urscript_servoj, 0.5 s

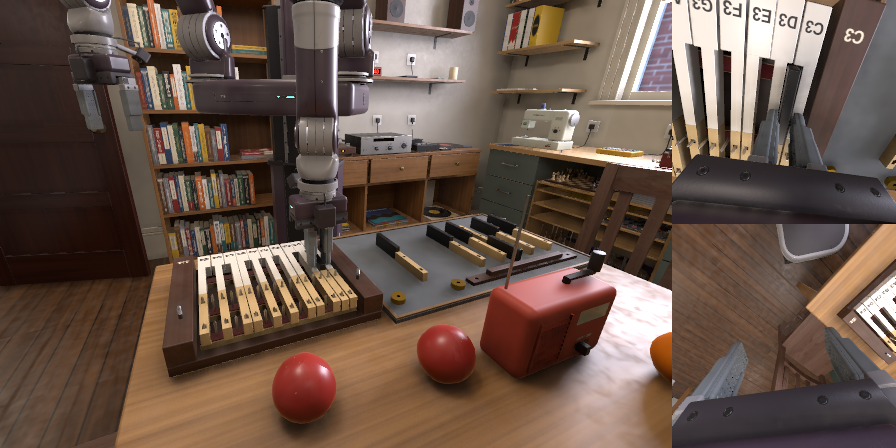R joints 6 18 13 128 0 20 -6, 347 -220 296, 0 0 -100, 0 100 0, 94. L joints 5 43 54 82 9 1 24, 359 217 65, -1 0 -100, -63 78 0, 17. Torso joints 822. Base. Camera 861 391 341, -90 -25 -36, -27 96 1
servoj([0.1090, 0.3193, 0.2339, 2.2407, -0.0032, 0.3479, -0.1063]) # right
rq_move(0) # right
servoj([0.0960, 0.7429, 0.9456, 1.4347, 0.1541, 0.0238, 0.4256]) # left
rq_move(208) # left
set_torso([0.822])
set_base([0.000, 0.000, 0.0000])

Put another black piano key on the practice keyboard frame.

servoj([0.1086, 0.3070, 0.2503, 2.2329, -0.0034, 0.3512, -0.1056]) # right
servoj([0.2060, 0.4819, 1.0828, 1.5703, 0.1288, 0.0113, 0.3404]) # left
set_base([0.000, 0.000, -0.0003])
